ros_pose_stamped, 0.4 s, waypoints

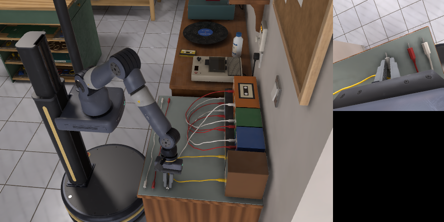R 466 -360 15, -3 -31 -95, -100 7 1, 12. Base. Camera 614 -1123 1154, -13 72 -68, 99 13 -5
pose: {position: {x: 0.4660, y: -0.3603, z: 0.0155}, orientation: {x: 0.674, y: -0.722, z: 0.105, w: 0.118}}
gripper: {position: 0.0118}
base: {forward: 0.0000, left: 0.0000, turn_left: 0.000}

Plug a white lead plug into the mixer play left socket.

pose: {position: {x: 0.4515, y: -0.3501, z: 0.0352}, orientation: {x: 0.671, y: -0.724, z: 0.106, w: 0.117}}
gripper: {position: 0.0003}
base: {forward: 0.0001, left: 0.0000, turn_left: 0.000}
